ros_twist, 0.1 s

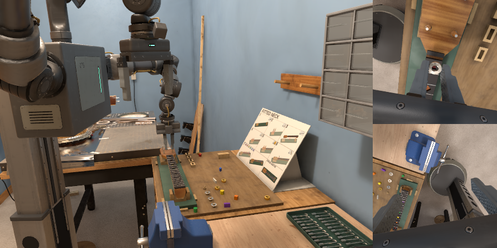R 381 -279 1342, 0 0 -100, -70 -72 0, 110. L 348 312 1009, 0 0 -100, 98 21 0, 20. Base. Camera 502 -921 1417, -5 97 -23, 100 4 -4

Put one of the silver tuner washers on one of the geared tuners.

right_twist: {linear: {x: 0.000, y: 0.000, z: 0.000}, angular: {x: 0.00, y: 0.00, z: 0.00}}
right_gripper: {position: 0.110}
left_twist: {linear: {x: -0.088, y: 0.123, z: -0.028}, angular: {x: 0.00, y: 0.00, z: 0.00}}
left_gripper: {position: 0.000}
cmd_vel: {linear: {x: 0.000, y: 0.000}, angular: {z: 0.00}}
